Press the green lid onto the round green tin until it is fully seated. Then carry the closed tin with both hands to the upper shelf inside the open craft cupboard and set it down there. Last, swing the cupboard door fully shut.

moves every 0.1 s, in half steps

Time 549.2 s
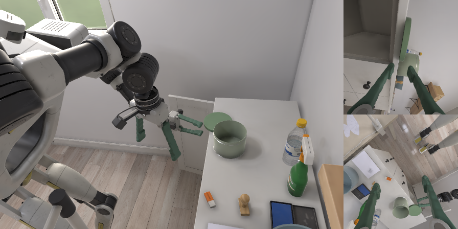C541 R476639373500600500420500560124e436543314 L513710464587500451500400500040e396660535

hold
hold
hold
L506500504
L515500509498500501497
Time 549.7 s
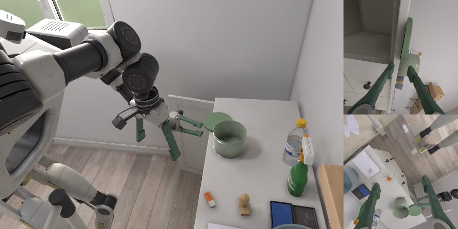C541 R476639373500600500420500560124e436543314 L513710464587500451500400500040e397661535

L524500511
L530500513500500500496
L525498513
L516500511500498500464
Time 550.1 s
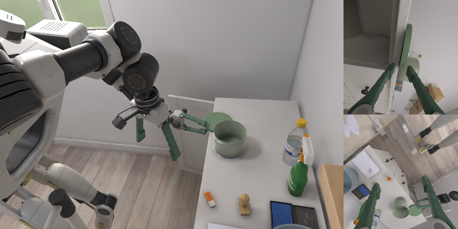C541 R476639373500600500420500560124e436543314 L518710467587500451500400501036e399661534

L509500505
L504500500
hold
hold
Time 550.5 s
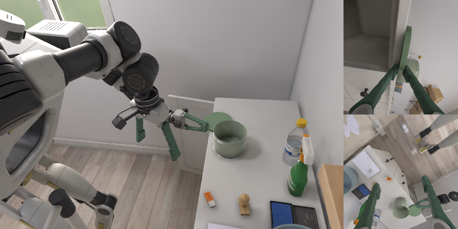C541 R476639373500600500420500560124e436543314 L520710468588500452500400501013e400662533

hold
L500490500
L501476497
L501456497499502503500
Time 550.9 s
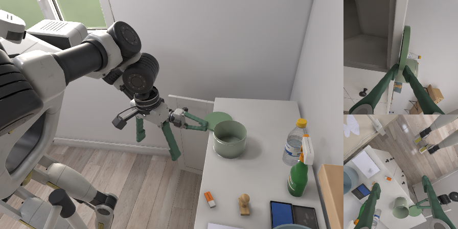C541 R476639373500600500420500560124e436543314 L520708467588500452500400501013e400660535

L501440497e509456535
L500424496499502503500e511448541
L502418495e510446539
L503418492497502503500
